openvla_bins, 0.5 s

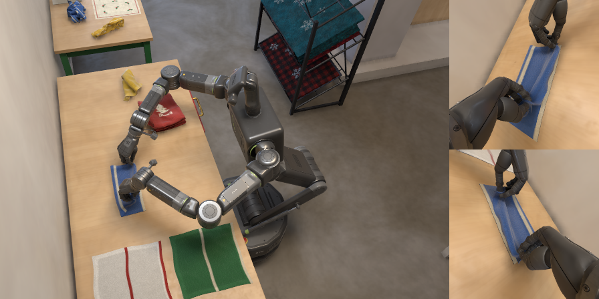R -444 56 1927, -6 62 78, -59 61 -52, 0, tips 16 49 121, 23 55 126, 3 53 125, -12 48 122, -27 50 109. L -401 203 1799, 6 66 75, 91 27 -31, 0, tips 16 -47 121, 27 -57 125, 3 -58 126, -12 -54 122, -28 -54 109. Base. Camera 2383, 6 -62 -78

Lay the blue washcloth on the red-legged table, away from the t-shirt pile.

128 128 128 128 128 128 0 128 128 128 128 128 128 128 128 128 128 128 128 128 128 128 132 130 127 125 135 122 6 124 157 143 129 113 135 128 117 132 128 121 128 128 122 128 128 128 128
